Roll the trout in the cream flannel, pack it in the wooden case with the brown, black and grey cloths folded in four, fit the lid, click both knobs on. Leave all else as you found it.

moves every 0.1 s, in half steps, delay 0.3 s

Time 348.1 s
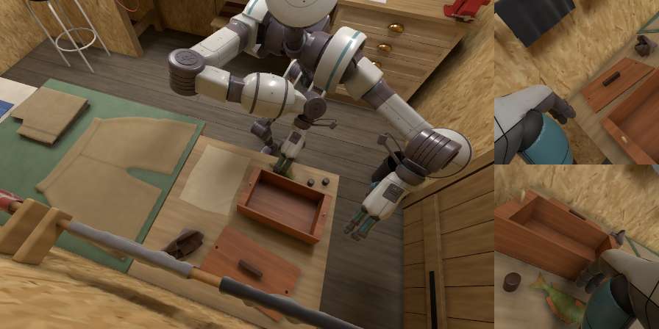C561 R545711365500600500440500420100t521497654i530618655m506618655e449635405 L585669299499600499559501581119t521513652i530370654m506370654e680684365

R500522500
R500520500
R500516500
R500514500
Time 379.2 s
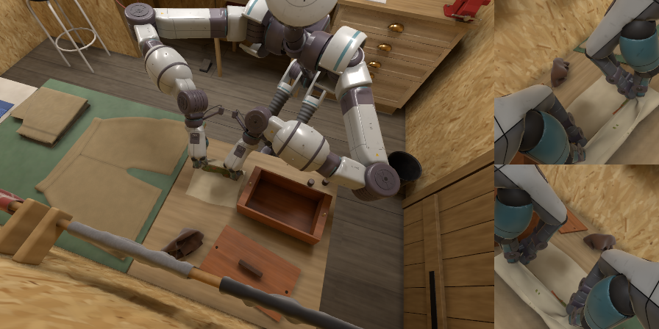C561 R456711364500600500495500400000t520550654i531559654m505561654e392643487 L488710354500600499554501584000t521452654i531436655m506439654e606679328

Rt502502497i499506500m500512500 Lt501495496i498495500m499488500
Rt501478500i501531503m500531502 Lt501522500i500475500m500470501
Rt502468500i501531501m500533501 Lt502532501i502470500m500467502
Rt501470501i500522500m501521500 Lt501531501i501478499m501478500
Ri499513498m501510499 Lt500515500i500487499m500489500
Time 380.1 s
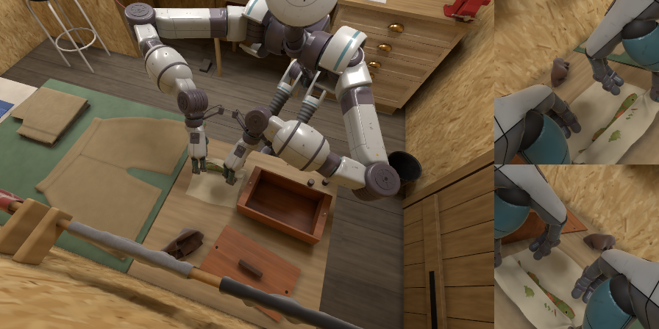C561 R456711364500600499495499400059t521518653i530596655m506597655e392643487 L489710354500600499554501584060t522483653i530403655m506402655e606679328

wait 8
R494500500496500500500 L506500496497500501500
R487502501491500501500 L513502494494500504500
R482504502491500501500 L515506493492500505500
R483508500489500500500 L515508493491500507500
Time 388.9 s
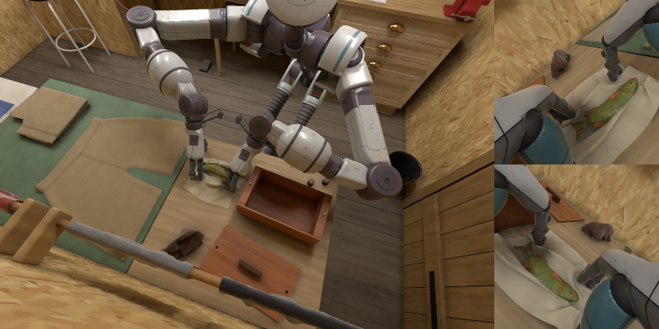C561 R453720368500600498490498401119t521486652i530628654m506630654e392648491 L492718354499600498552502586119t522514652i529370653m506370655e611683329

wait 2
Lm500502500
R500496500 L500500500
R500484500e500518506 L500488500500500500500e496528511
R500470500498500499500e502526511 L500470500m500501501e493542523
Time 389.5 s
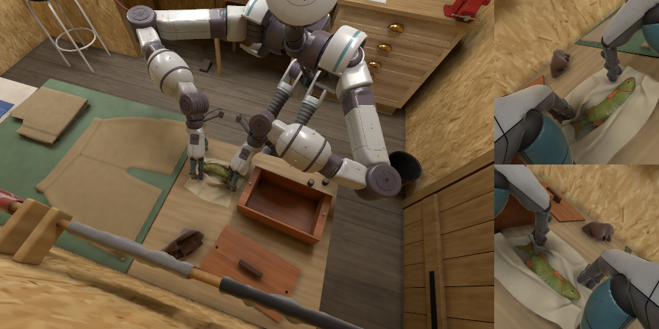C561 R453720368500600499490499401119t521486652i530628654m506630654e391648491 L492718355499600498552502586119t522514652i529370653m506370654e611683329

R500458500e505516510 L499456502m500499500e492532527
R500446500499500502500e506504507 L500446500m500498500e488520527
R500448500e507498505 L502448501e488512525
R498456499e507490505 L500456500e492500522
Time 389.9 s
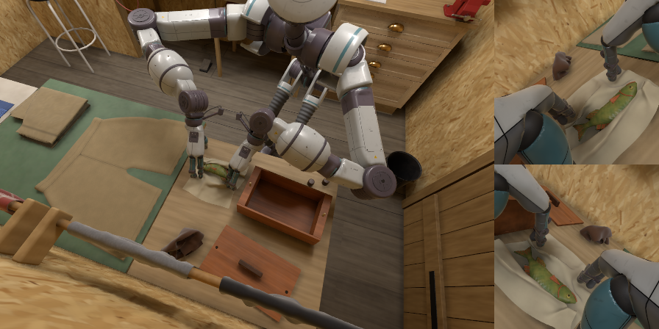C561 R453711368500600498490498401119t521486652i530628654m506630654e392651493 L492710355499600498552502586119t522514652i529370653m506371655e609688333

R498460499e507484505 L498460499e492494521
R500458500e507484505 L500458500e490494520
R500458500e506484502 L501458498e490496520
R500460500e506486502 L500462500e490496520
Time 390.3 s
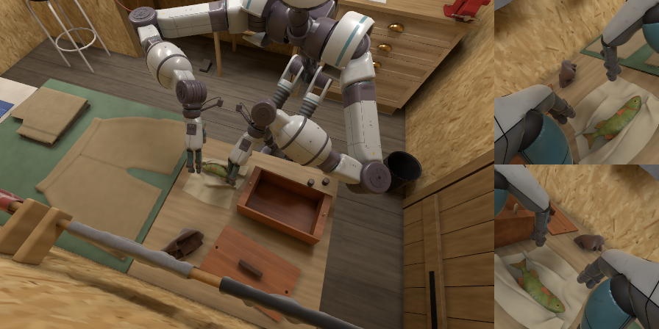C561 R453701368499600498490498401119t521486652i530628654m506630654e393649494 L492700355499600498552502586119t522514652i529370653m506370655e607689338

R502462501e507488503 L500464500e490498522
R500466500e507490503 L500464500e488504527
R500474500e509494504 L499472502e488508532
Re508506501 Le490518533
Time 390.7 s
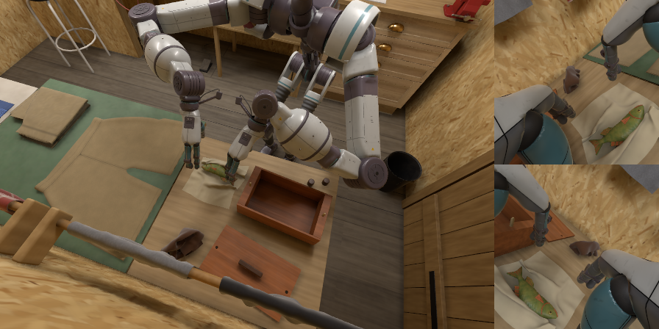C561 R453692368499600498490498401119t521486652i530628654m506630654e395646494 L493691355499600498552502586119t522514652i529370653m506370655e605688343

Le491524524
R500504500501500498500 L502504501
hold
hold
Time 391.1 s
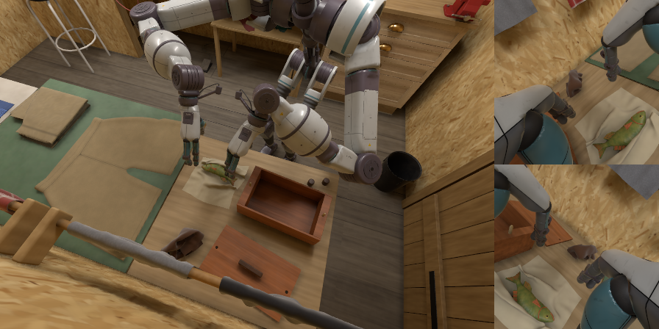C561 R453690368500600498490498401119t521486652i530628654m506630654e396646495 L492689355499600498552502586119t522514652i529370653m506370655e604692349

L500498500
hold
hold
hold
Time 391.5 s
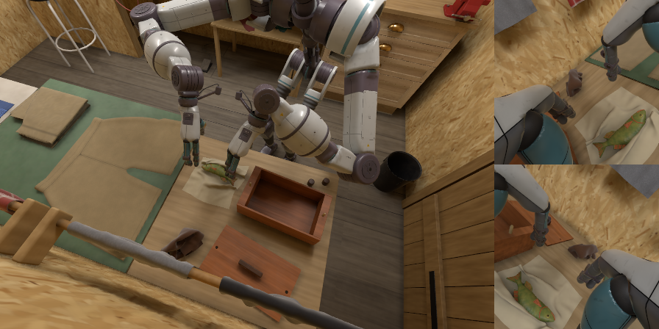C561 R453690368500600498490498401119t521486652i530628654m506630654e396646495 L493689355499600498552502586119t522514652i529370653m506370655e603692349

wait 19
Le503488493
Le510464478
Le518446468
Le521438467
L500498500502500501500e518438468
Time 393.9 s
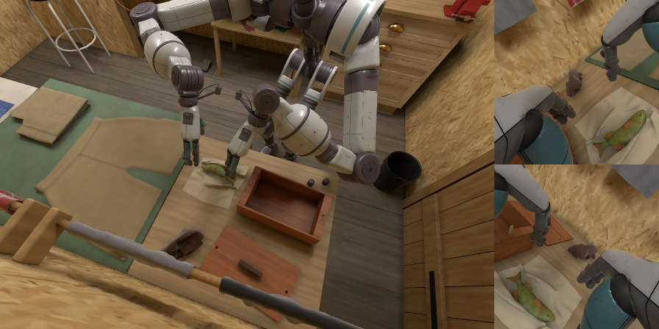C561 R453690368500600498490498401119t521486652i530628654m506630654e396646495 L493689355499600498552502586119t522514652i529370653m506370655e605689347

Le517440472
Le516440474
Le516438476
Le513438477
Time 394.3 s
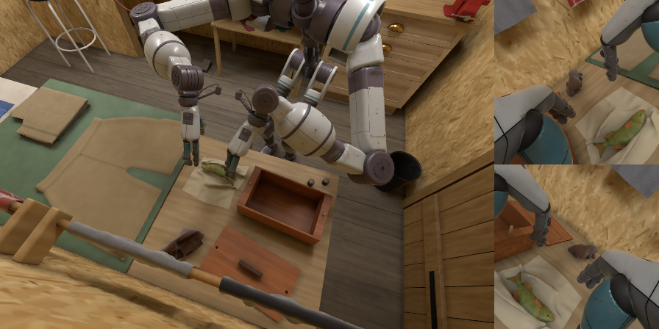C561 R453690368500600498490498401119t521486652i530628654m506630654e396646495 L493689355499600498551502586119t522514652i529370653m506370655e608676340

Le510438480
Le509440482
Le508438484
Le508438486
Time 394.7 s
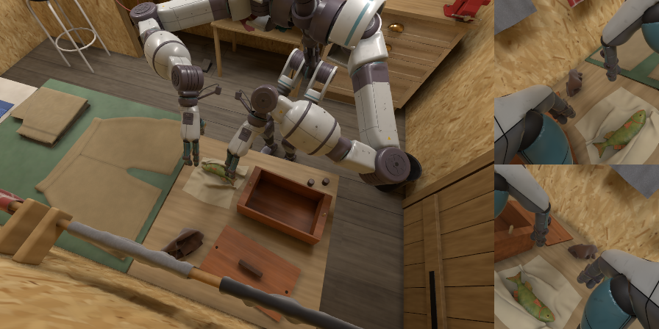C561 R453690368500600498490498401119t521486652i530628654m506630654e396646495 L493689355499600498551502586119t522514652i529370653m506370655e611662335

Le507442488
L500500500e504440489
Le501448492
hold
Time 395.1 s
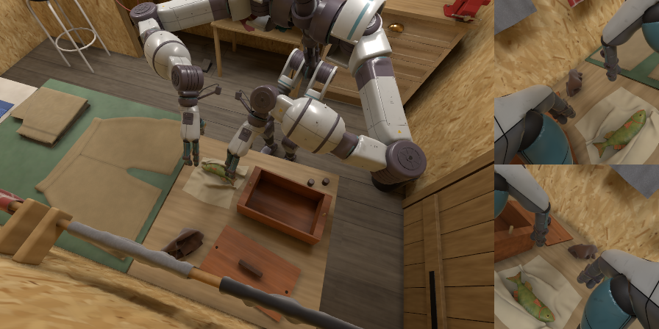C561 R453690368500600498490498401119t521486652i530628654m506630654e396646495 L493689355499600498552502586119t522514652i529370653m506370655e612649332

hold
hold
hold
hold
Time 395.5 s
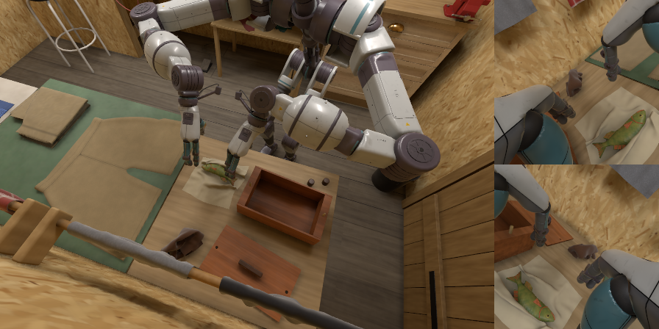C561 R453690368500600498490498401119t521486652i530628654m506630654e396646495 L493689355499600498551502586119t522514652i529370653m506370655e613642331

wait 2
R503502503t500507501i500498500m500497500 L503502503t500492502i500502501m500502500
R509504505502498501500t500510501i500494500m500494500 L505506508t500489502i500505501m500505500
R512506507t500512501i500492500m500491500 L507508511501500498500t500487501i500508501m500509500
R514506508502498501500t500511500i500492499m500490500 L508508512t500488500i501508500m500510500
R514508508t500511500i500492499m500489500 L508508512t499490500i501505499m500511500
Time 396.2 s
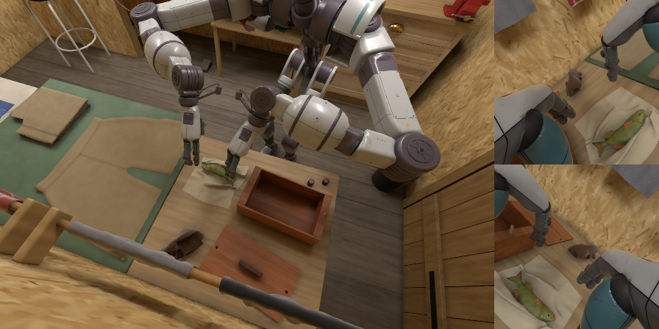C561 R454690369500600499490499400113t522493653i530624655m506627654e396646495 L493689356499600498551502586114t522507653i529374655m506372655e613643331

R514508508500496500500t500511500i500491500m500489500 L508510512502502501500t499490500m500510500
R514510509t500510500i500490500m500489500 L508512512503502499500t500490500i500504499m500511500
R514512509502496501500t500511500i500489500m500489500 L508512514t500489500i500507499m500511500e500500500
R515512510t500511500i500489500m500489500 L507512515t500490500i500509500m500511500e503500499
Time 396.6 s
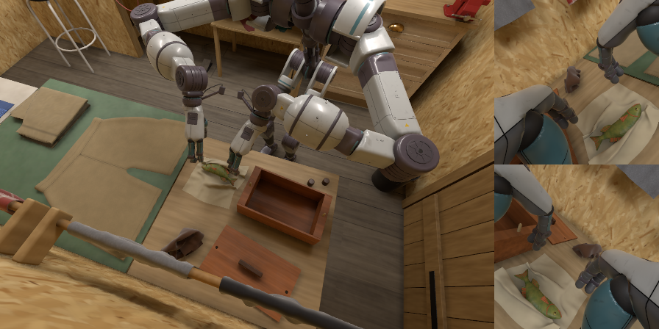C561 R457692370500600499492499400086t522507653i530612654m506613654e396647495 L495691359500600499552501585088t521493653i530384655m506386655e614644331

R515512510503498499500t500510500i500490500m499490500 L510512514t500491500i500510500m500510500
R516514508503496499500t500509500i500490500m499490500 L510514512503502499500t500492500i500510500m500510500
R516516508t500508500i500489500m500489500 L508516512t500492500i500511500m500511500
R514516508502496501500t500503500i500494500m500493500 L508518512t500492500i500511500m500511500
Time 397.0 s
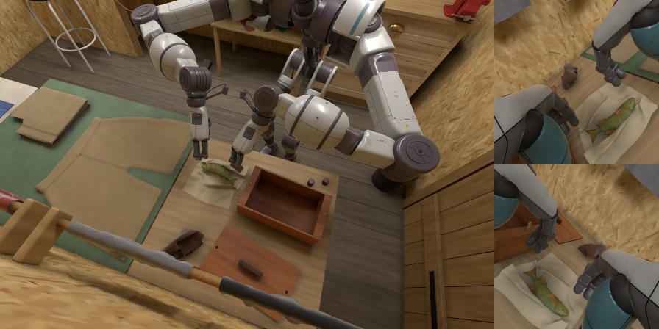C561 R461695373500600501495501400056t522521653i529597654m506598654e397648495 L497694362500600500553500585060t521479653i530396655m506401655e614645331

R512516509502496501500t500505499i500496499m500498499 L508518512t500498500i500511500m500505500
R512516509500496500500t500498500i500499500m500499500 L508518512503502499500t500498500i500506500m500504500
R512518509500496500500t500501500i500497500m500496500 L507518511t500498500i500506500
R511518506503496499500t500502501m500497501 L505518508t501494499i500504499m500503499
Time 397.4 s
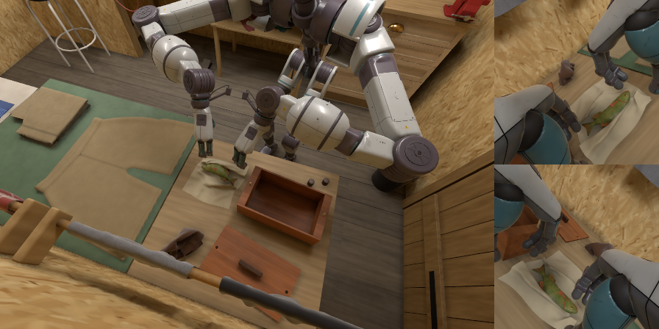C561 R464698375499600502498502400041t522528653i529588654m506590654e397650495 L499698365501600501553499585041t521473654i530410655m506412655e615647332

R509520505t500505500m500499500 L505518508501500498500t500499500i500502500m500501500
R509520505t501516497i500491498m500496499 L506520507t500499500
R508522507t500501500i501500500m500499500 L505522508t500501500e504504500
R508522507t500506499i500497500m500497500 L503522508
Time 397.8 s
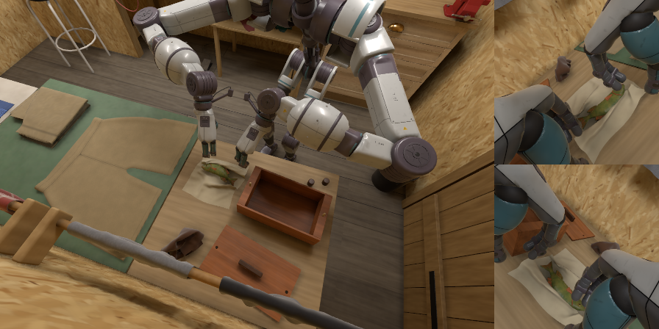C561 R466702376500600503500503400037t522529653i529586654m506587654e397652495 L500702367502600502554497584034t522469653i530414654m506415654e616649332

R509522505t499493502i500504502m500501501 L504520506
R507522505t499495501i500503501 L504522506
R505524504 L504522506
R503522503t500498500 L502520505
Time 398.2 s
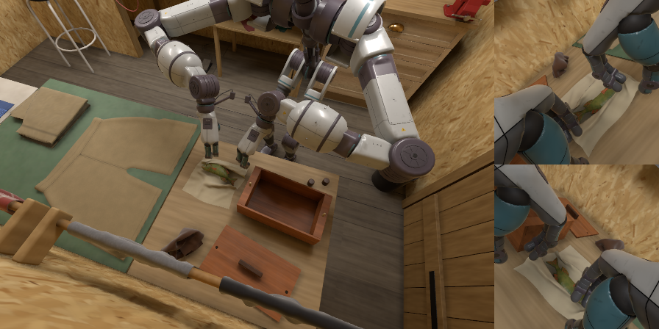C561 R468707378500600503500503400030t522534653i530584655m506585654e398655496 L501707368502600502554497584035t522470653i530414655m506414655e616651333

R503520503 L501520503
R501520503 L501520503
R502520501 L502518501
R500518500 L500516500
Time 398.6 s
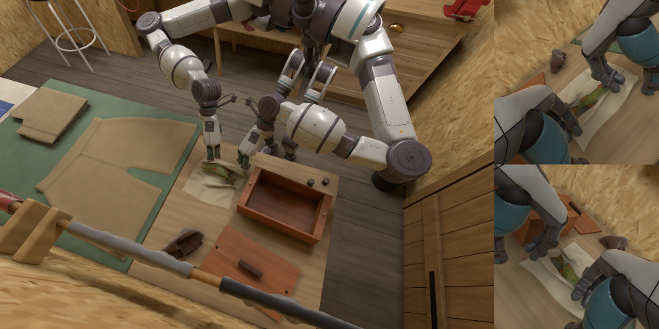C561 R469712378500600503500503400035t521531653i530586655m506586655e398657496 L502712369502600502554497584035t522470653i530414655m506414655e617654333

R500518500 L500516500
R500516500 L500516500
R500516500 L500514500
R500514500 L500512500e503500499
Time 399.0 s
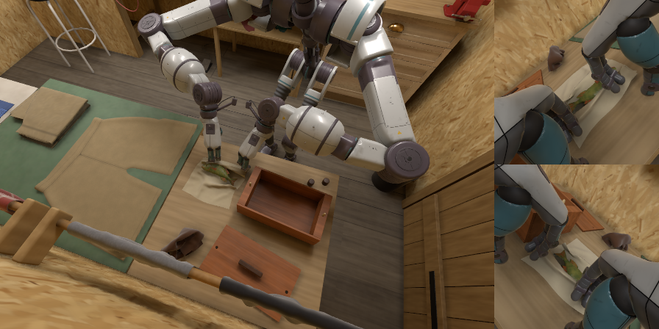C561 R469716378500600503500503400035t521530653i530586655m506586655e399659497 L502716369502600502554497584035t522470653i530414655m506414655e617656334

R500512500 L500510500
R500506500 L500506500
hold
hold
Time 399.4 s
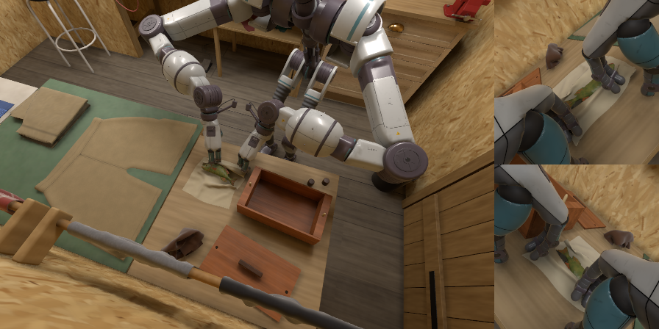C561 R469719379500600503500503400035t521530653i530586655m506586655e399661497 L502718369502600502554497584035t522470653i530414655m506414655e617657334

Li500501500
R499502502 L501502503
R502502507i500499500 L502502507
R505500510 L504502512
R504502512 L505502515
R505502515 L505502515
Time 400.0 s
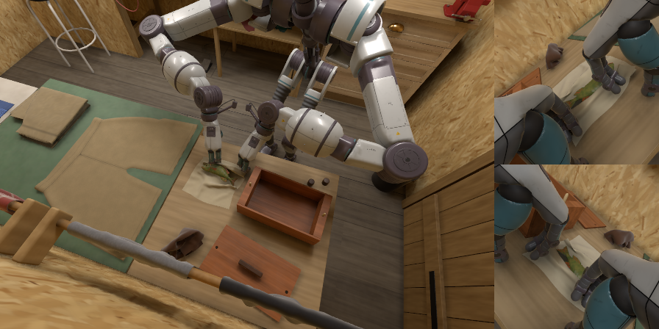C561 R469719379500600502500502400035t521531653i530586655m506586655e399661498 L502718370502600502554497584035t522470653i530414655m506414655e617657334

R504500517 L505502515
R504500517 L504502517i500500499
R506502517 L506502519
R507502520i500501500 L505500521
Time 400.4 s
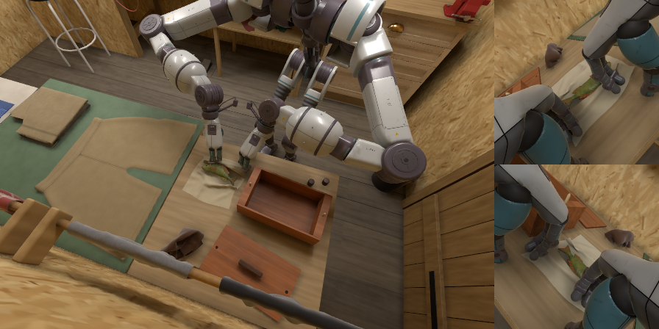C561 R470719382500600502500502400034t521531653i530585655m506586655e399661500 L503718373502600502554498584035t522470653i530415655m506414655e617658335

R506500519 L506500519e492502499
R504500517 L506500517i500500501e494498498
R506502517 L506500517
R506502517 L504500517
